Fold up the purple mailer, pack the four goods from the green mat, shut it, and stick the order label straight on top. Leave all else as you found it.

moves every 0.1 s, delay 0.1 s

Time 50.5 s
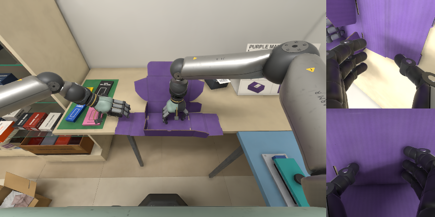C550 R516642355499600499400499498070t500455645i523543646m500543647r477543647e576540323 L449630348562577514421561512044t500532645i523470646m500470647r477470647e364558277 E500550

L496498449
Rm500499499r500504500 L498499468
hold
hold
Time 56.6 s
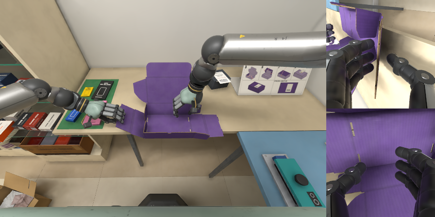C550 R531618347476597500403476500046t500468645i523531646m500531647r477531646e613530304 L449624341578563501437578499017t500518645i523482646m500484647r477484647e363558272 E500550

R545490498497511522500t500502500i500499500m500499500r500499500e555524451 Lt500496500i500504500m500505500r500505500
R540491503494519523500t500505500i500496500m500495500r500496500e545526452 Lt500495500i500504500m500505500r500505500
R534492507491525524500t500504500i500495500m500495500r500495500e535525455 Li500504500m500505500r500505500
R529492510489530524500t500502500i500499500m500498500r500499500 Lt500496500i500504500m500505500r500505500
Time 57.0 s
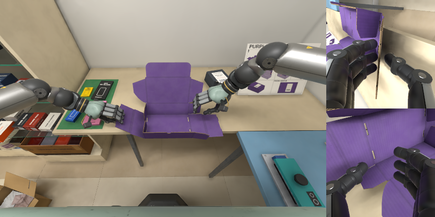C550 R548613348445584504419446522039t500471645i523528646m500528647r477528646e634540282 L448624342578563501437578499007t500514645i523487646m500489647r477489647e362558273 E500550

R525491511488532523500t500510498i500495499m500495499r500495499 L500500499t500495500i500504500m500505500r500505500
R524491512487532523500t500501500i500499500m500498500r500499500 Li500505500m500505500r500505500
R521491514485530521500t500504499i500497500m500497500r500497500 Lt500501500i500505500m500501500
R516493516480527519500t500498501i500500501m500500501r500500501 Li500505500r500500499
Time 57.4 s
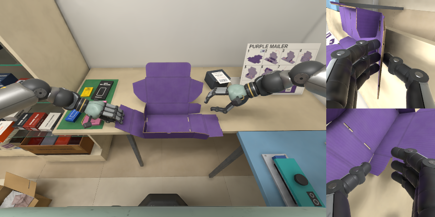C550 R559609354426563521462433564030t500476644i523524646m500524646r477524646e642548266 L448624342578563501437578499000t500511645i523492647m500493647r477493647e362558273 E500550

R509494519475522517500 Lt500492497i500502499m500505498r500505498
R504496523471516514500 Lt500481491i500506497m500510496r500509496
R499499527466509512500e481498545 Lt500473485i500510494m500514493r500514493
R493501529462503510500e466494562 Li500511494m500514493r500514493
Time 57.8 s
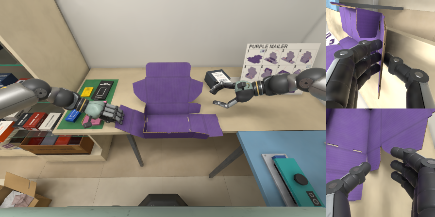C550 R562607365418554518500468595032t500475645i523525647m500524647r477524647e638550276 L448624342578563501437578499000t500510645i523494646m500494647r477495647e362558273 E500550

R488500530461500509500
R484501526465499508500 Lm500514493
R479500520472499507500t500504500i500496500m500495500r500496500
R474499513481499505500t500505500i500494500m500494500r500494500
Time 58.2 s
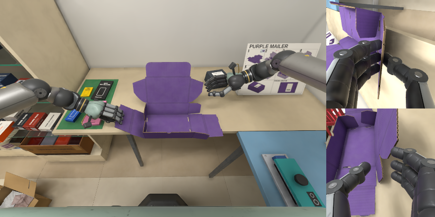C550 R557608375412546493500516599032t500475645i523524647m500524647r477524647e618549302 L448624341578563501437578499000t500509644i523494646m500495646r477495646e362558272 E500550

R470499506490499502500t500505500
R467499500497500500500t500506499i500496499m500496499r500496499
R464499498t500501500m500499500
R464500498t500501500i500499500r500499500
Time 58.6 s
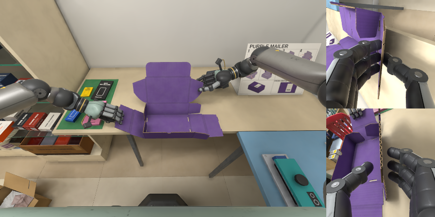C550 R543607378410542486499529596020t500480645i523519647m500518647r477518647e611552308 L449624341578563501437578499000t500509644i523494646m500495646r477495646e362558272 E500550

R472500499t500502500i500497500m500496500r500497500
R486499499t500504500i500496500m500494499r500496500
Rt500505500i500495500m500494499r500495500
Ri500495500m500494500r500495500
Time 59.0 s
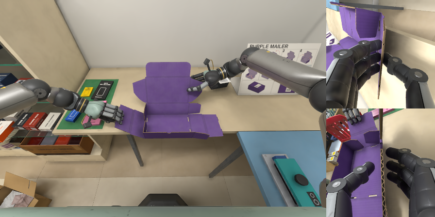C550 R534607378411543486499529596014t500483645i523516646m500514647r477515646e610554309 L449624341578563501437578499000t500509644i523494646m500495646r477495646e362558272 E500550

Rt500505500i500495500r500495500
Rt500505500i500495500m500495500r500495500
Ri500495500m500495500r500495500
Rt500505500i500495500m500494500r500495500
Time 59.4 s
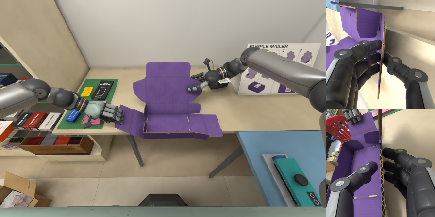C550 R534607378410542486499529596004t500488645i523510647m500509647r477510647e610554309 L448624341578563501437578499000t500509644i523494646m500495646r477495646e362558272 E500550

Rt500505500i500495500r500495500
Rt500504498i500498499m500498499r500498499
Rt500513493i500494497m500493496r500494497
Rt500522487i500489494m500488493r500490494
R500499494503500501500t500524486i500487494m500486493r500488494
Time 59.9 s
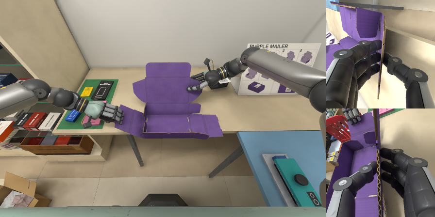C550 R534607378410542486499529596000t500490644i523507646m500506647r477506646e610554309 L449624341578563501437578499000t500509644i523494646m500495646r477495646e362558272 E500550

R501497486508500501500i500487494
R502496481512500500500
R501497481512500500500e524503479
R501499484511500500500
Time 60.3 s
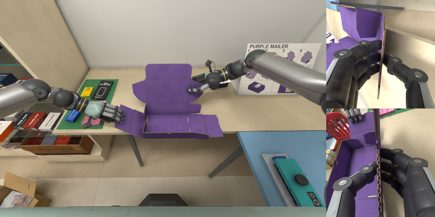C550 R534606372410543493499514599000t500491644i523507646m500506646r477505646e620556300 L448624341578563501437578499000t500509644i523494646m500495646r477495646e362558273 E500550

R501500485510500500500
R501501487508500500500
R501503491505500500500
R501504495502500500500 Lt500487494i500505498m500508497r500508497
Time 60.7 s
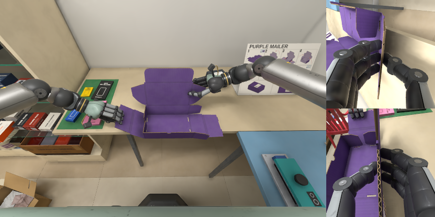C550 R534605367410544498499503600000t500491644i523507646m500506646r477505646e626557294 L449624342578563501437578499000t500509644i523494646m500495646r477495646e362558273 E500550

R501506497 Lt500499500i500501500m500501500r500501500
R501507499 L499499500t500501500i500499500m500499500r500499500
L499498500
Lt500500499i500499499m500499499r500499499
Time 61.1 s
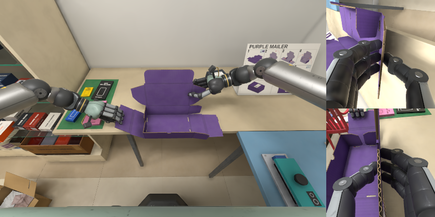C550 R534606367410543499499501600000t500491644i523507646m500506646r477505645e626558294 L448624342578563501437578499001t500512645i523493646m500493647r477493647e362558273 E500550

L499498499t500500499i500499499m500499499r500499499
L497496499t500504499i500495500m500495500r500495500
L494493499t500509499i500491500m500490500r500490500
L488491500501500500500t500504500i500496501m500495500r500495500
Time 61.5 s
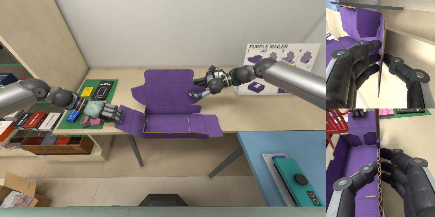C550 R534606367410543499499501600000t500491644i523507646m500506646r477505645e626558294 L447623342578563501437578499005t500513644i523490646m500490646r477491646e362557272 E500550

L481490500t500505501i500495501m500495500r500495500
L478496500503501498500t500506501i500494501m500494500r500494500
L478507500506501496500t500509500i500490500m500491500r500491500
L479517500508500495500t500509500i500491500m500491500r500491500
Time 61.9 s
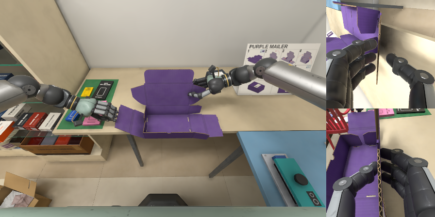C550 R534606367410543499499501600000t500491644i523507646m500506646r477505645e626558294 L439621342579561503439579502019t500520645i523483647m500483646r477483646e360556268 E500550

L480520500508500495500t500505500
L485516500506500496500
L493507500
L499501500501500500500
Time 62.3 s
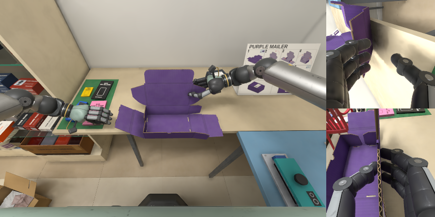C550 R534605367410543499499501600000t500491644i523507646m500506646r477505645e626558294 L431628342583555508444582510033t500526645i523476647m500476646r477476646e359558264 E500550

hold
Ri500486494r500490496
L501499499
hold
L501498499
hold
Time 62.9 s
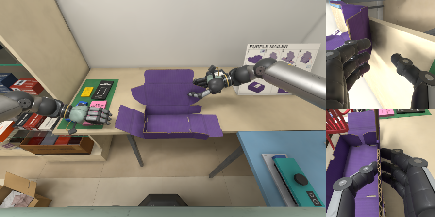C550 R534605367410543499499501600000t500491644i523507646m500506646r477505646e626558294 L431628342583555509444582511033t500526645i523475647m500475646r477475646e359558264 E500550

hold
hold
L516509499t500503500i500497500m500497500r500497500
L530516499500500499500
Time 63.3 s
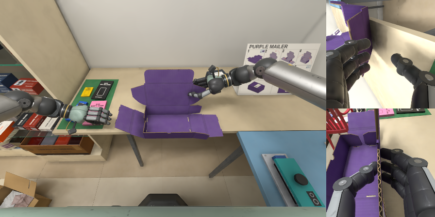C550 R534605367410543499499501600000t500491644i523507646m500506646r477505646e626558294 L434629342583555509444582511034t500527645i523475647m500475646r477475646e359559265 E500550

L533504499500500498500
L531487500501500498500
L532480499501500498500t500504500i500496500m500496500r500496500e502497507
L533480499500500499500t500502500i500498500m500499500r500498500
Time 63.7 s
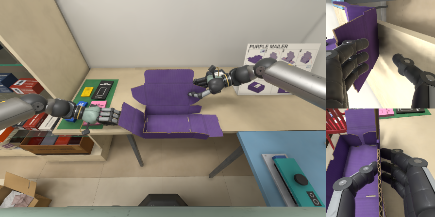C550 R534606367410543499499501600000t500491644i523507646m500506646r477505646e626558294 L448627342584553509446584512040t500529645i523472647m500472647r477472646e361560268 E500550

L534483500t500502500i500498500m500498500r500497500
L536486500500500501500t500502500i500499500m500499500r500497500
L536489500500500503500t500503500i500497500m500497500r500495500
L537492499500499505500t500502500i500499500m500498500r500497500
